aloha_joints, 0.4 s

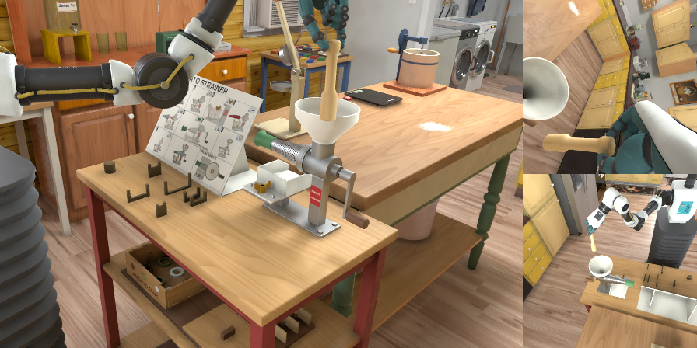R joints 82 33 65 -12 -101 -28, 500 -616 473, -14 -50 -86, 94 -34 5, 12, tips 15 29 124, 15 67 125, 6 45 62, -11 43 56, -22 42 51. Torso joints 378. Base. Camera -293 -1032 620, 73 52 -43, 60 -80 4
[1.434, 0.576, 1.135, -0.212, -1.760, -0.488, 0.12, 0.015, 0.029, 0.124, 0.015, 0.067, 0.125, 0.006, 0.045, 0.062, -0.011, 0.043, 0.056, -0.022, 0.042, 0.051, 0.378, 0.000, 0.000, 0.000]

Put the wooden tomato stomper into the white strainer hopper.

[1.595, 0.479, 0.874, -0.123, -1.629, -0.645, 0.00, 0.015, 0.045, 0.119, 0.018, 0.050, 0.120, 0.006, 0.044, 0.063, -0.011, 0.043, 0.056, -0.022, 0.042, 0.051, 0.378, 0.000, 0.000, 0.001]
